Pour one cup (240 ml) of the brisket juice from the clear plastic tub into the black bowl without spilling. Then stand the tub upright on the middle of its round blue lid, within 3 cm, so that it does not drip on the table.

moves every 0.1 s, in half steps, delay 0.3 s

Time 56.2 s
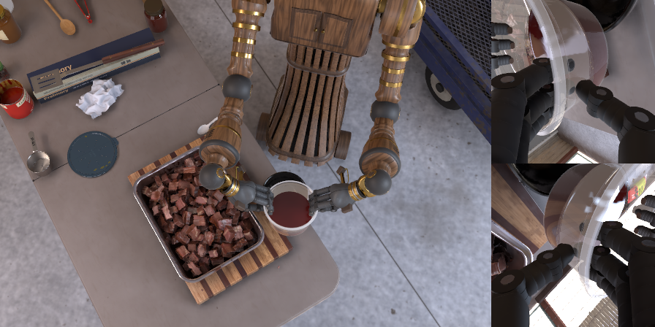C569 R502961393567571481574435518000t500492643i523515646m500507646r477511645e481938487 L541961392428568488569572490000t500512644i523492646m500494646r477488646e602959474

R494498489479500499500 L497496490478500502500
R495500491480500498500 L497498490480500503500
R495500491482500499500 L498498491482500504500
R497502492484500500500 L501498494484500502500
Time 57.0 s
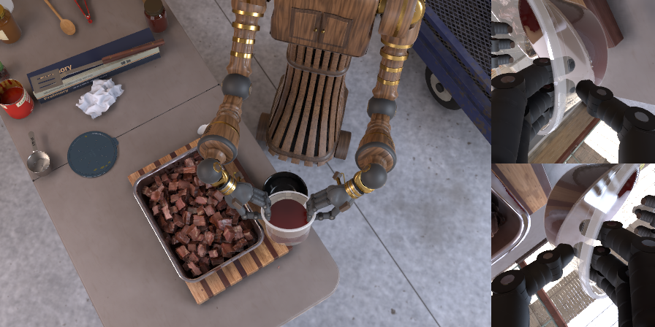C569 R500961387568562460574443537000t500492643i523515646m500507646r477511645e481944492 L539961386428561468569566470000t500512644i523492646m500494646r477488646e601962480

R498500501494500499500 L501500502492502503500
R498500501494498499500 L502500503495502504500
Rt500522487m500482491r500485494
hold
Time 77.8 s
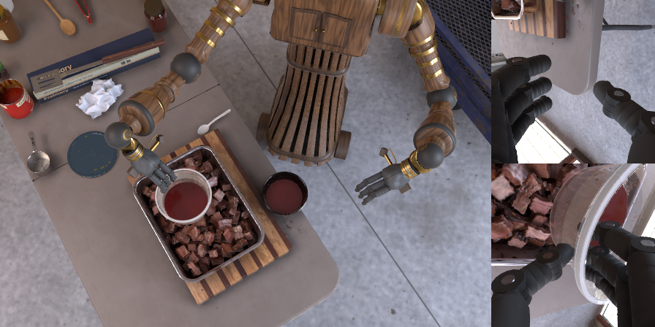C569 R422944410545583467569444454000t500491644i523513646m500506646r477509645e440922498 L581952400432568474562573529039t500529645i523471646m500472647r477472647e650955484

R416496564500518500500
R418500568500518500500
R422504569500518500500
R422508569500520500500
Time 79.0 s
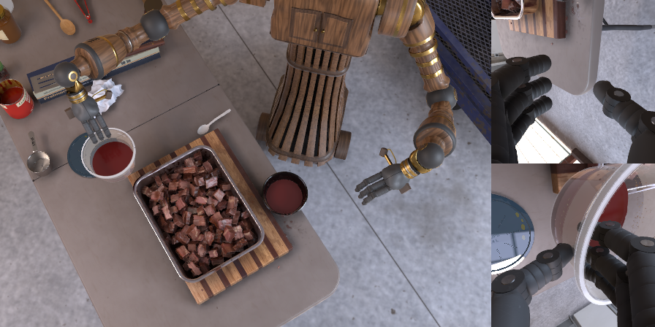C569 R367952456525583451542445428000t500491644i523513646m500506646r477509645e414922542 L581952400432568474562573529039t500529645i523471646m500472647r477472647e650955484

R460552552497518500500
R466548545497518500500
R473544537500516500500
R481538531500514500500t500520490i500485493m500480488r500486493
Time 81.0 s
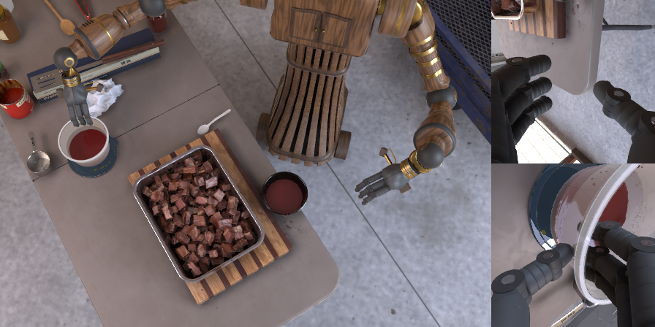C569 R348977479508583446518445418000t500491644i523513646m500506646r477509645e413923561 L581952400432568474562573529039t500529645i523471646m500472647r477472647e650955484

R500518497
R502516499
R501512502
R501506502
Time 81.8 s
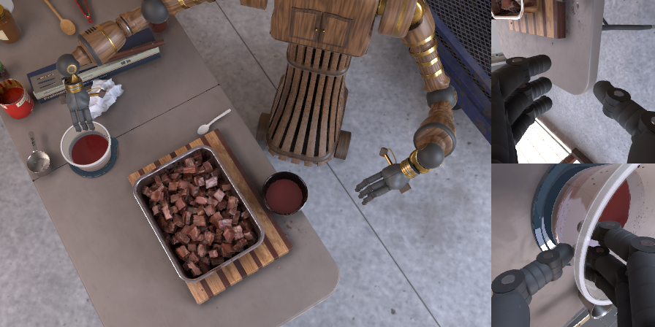C569 R348984478508584446518446418000t500491644i523513646m500506646r477509645e414927557 L581952400432568474562573529039t500529645i523471646m500472647r477472647e650955484

hold
R500502500t500510496i500492497m500489495r500493497
R499498498t500501500i500499500m500499500r500499500
Rt500498500i500501500m500501500r500501500
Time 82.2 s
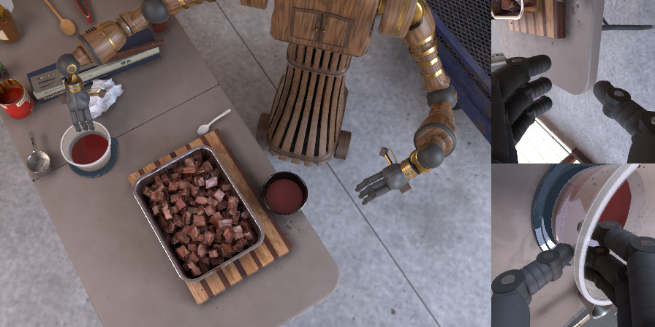C569 R348985478507584446518446418000t500491644i523513646m500506646r477509645e414927557 L581952400432568474562573529039t500529645i523471646m500472647r477472647e650955484

Rt500497500i500503500m500502500r500502500 L500498500
Rt500496499i500504499m500503499r500503499
Rt500490500i500508500m500512499r500509500
Rt500480501i500516501m500519500r500518501
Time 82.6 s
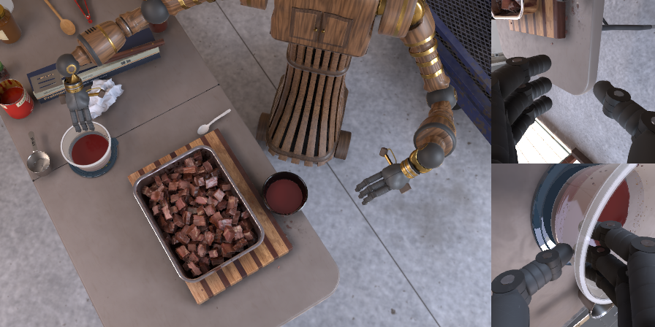C569 R348984477508584446518446418000t500490644i523514646m500508647r477511646e414927556 L581952400432568474562573529039t500529645i523471646m500472647r477472647e650955484

Ri500513500m500518500r500515501
Rt500488501i500507501m500512501
Rt500494500i500502500
R503490500
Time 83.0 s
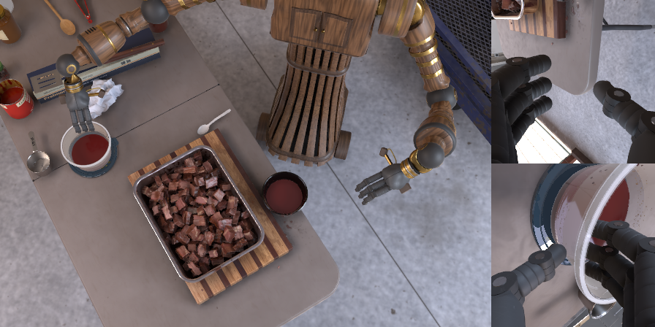C569 R348984477508584446518446418018t500481644i523522646m500517646r477519646e414927556 L581952400432568474562573529039t500529645i523471646m500472647r477472647e650955484

R504482502r500501501
R511472507500494497500
R520464509499486496500
R533462509497480492500
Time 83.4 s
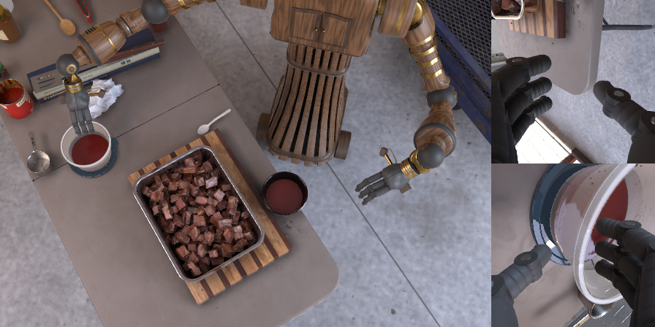C569 R348984477508584446518445418042t500470645i523530647m500529647r477529646e414926557 L581952400432568474562573529039t500529645i523471646m500472647r477472647e650955484

R544468511497474490500
R555474508497470490500
R562478504497466490500
R568482499497466487500
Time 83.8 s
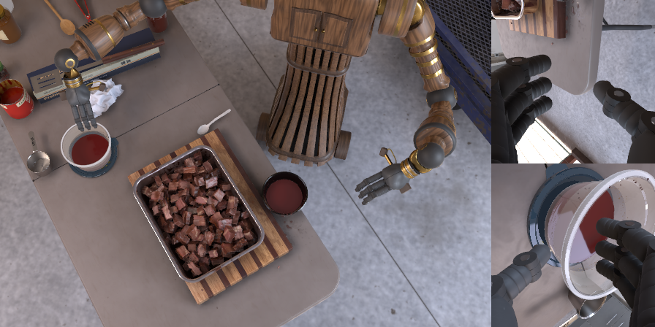C569 R353977479515583446524444421042t500469645i523530647m500529647r477530647e413923561 L581952400432568474562573529039t500529645i523471646m500472647r477472647e650955484

R571484492497466487500
R576486486497464490500
R582484478497464492500
R589484470495466494500
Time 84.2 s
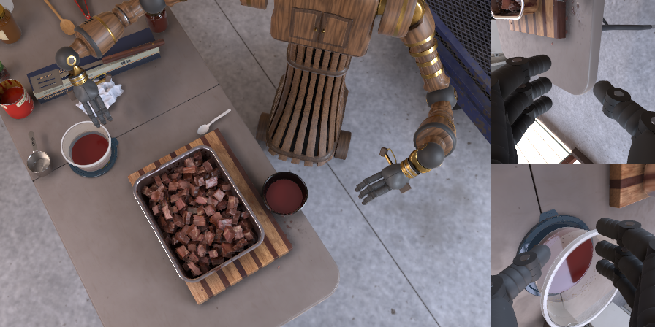C569 R366972480534580450537440429042t500469645i523530647m500529647r477530647e412922563 L581952400432568474562573529039t500529645i523471646m500472647r477472647e650955484

R594484464493468495500
R595482455492470496500
R595480450492472496500
R592478445492476499500
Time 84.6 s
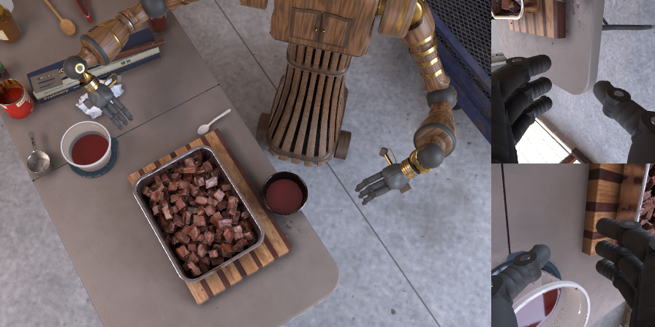C569 R385969475551576460551435443042t500469645i523530647m500529647r477530647e414926561 L581952400432568474562573529039t500529645i523471646m500472647r477472647e650955484

R590478443490482500500
R589476442490484500500
R589476442491488502500
R590476443491490502500
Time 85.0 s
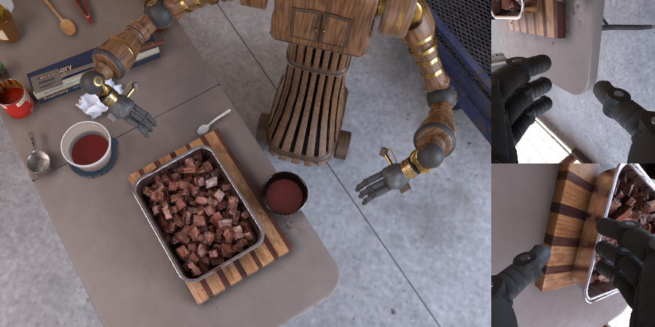C569 R405964464560573467560432459042t500469645i523530647m500529647r477530647e418933554 L581952400432568474562573529039t500529645i523471646m500472647r477472647e650955484

R593476447493492501500
R594476451494496502500
R596480454497498502500
R600484462
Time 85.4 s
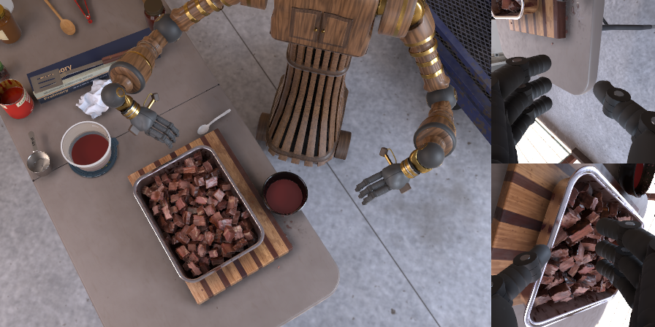C569 R425959451562572468565430470042t500469645i523530647m500529647r477530647e424941545 L581952400432568474562573529039t500529645i523471646m500472647r477472647e650955484

R603492469
R605500475502504499500
R607508477503506498500
R605518481503508495500
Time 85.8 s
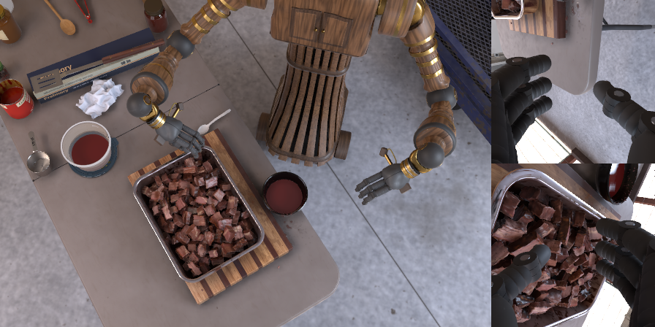C569 R447955441562572468567431473042t500469645i523530647m500529647r477530647e435949534 L581952400432568474562573529039t500529645i523471646m500472647r477472647e650955484

R604528483503510495500
R602536483502514496500
R598542481502516496500
R592552481499518496500
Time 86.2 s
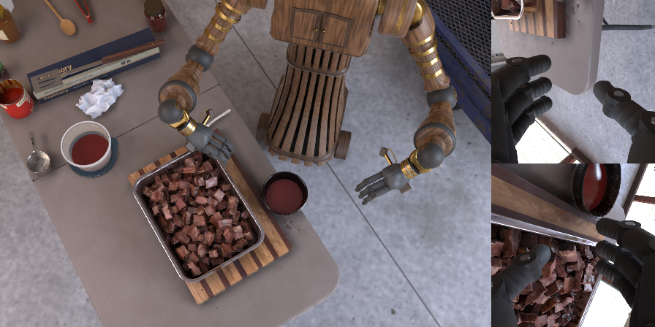C569 R470957435562571467564430469042t500469645i523530647m500529647r477530647e451959527 L581952400432568474562573529039t500529645i523471646m500472647r477472647e650955484

R585558478498518497500
R566556481498514497500
R546548484499512498500
R527536489
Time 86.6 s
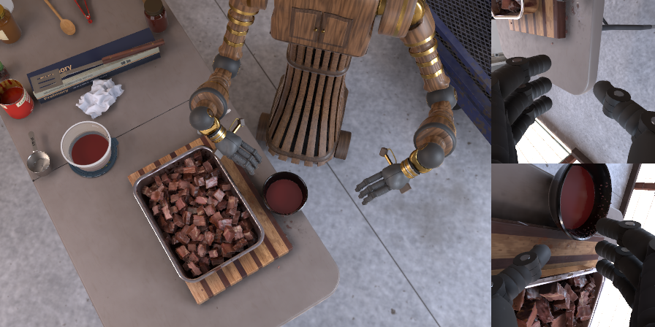C569 R492967431560570460558428461042t500469645i523530647m500529647r477530647e475968526 L581952400432568474562573529039t500529645i523471646m500472647r477472647e650955484

R513522494
R503510498497502500500
hold
R498500501500500500500
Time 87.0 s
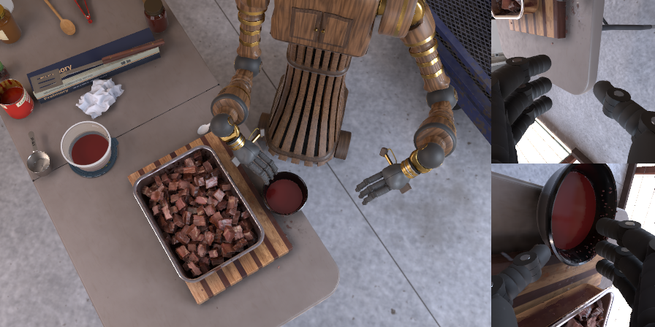C569 R503977427557569455553427457042t500469645i523530647m500529647r477530647e491972529 L581952400432568474562573529039t500529645i523471646m500472647r477472647e650955484

hold
hold
R502504499
R503510500
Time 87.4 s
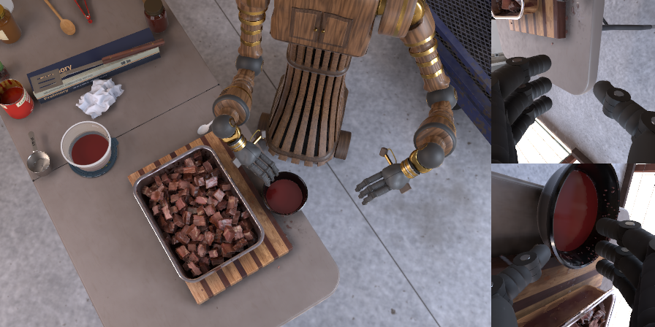C569 R503979426557568454553427457042t500469645i523530647m500529647r477530647e491972529 L581952400432568474562573529039t500529645i523471646m500472647r477472647e650955484

R504522499501500502500
R506532498
R508538497501500502500
R508536497t500504500i500496500m500495500r500495500
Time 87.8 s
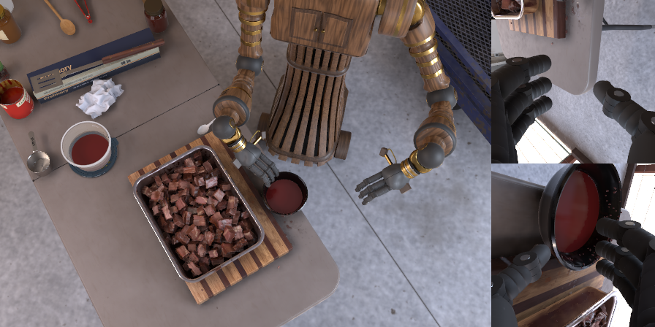C569 R503980426557568454553427457042t500469645i523530647m500529647r477530647e492972530 L581952400432568474562573529039t500529645i523471646m500472647r477472647e650955484

R506530498i500495500r500494500
R502524499t500505500i500495500m500494500r500494500
R500516500t500505500i500495500
R500508500t500503499i500499499m500498499r500498499
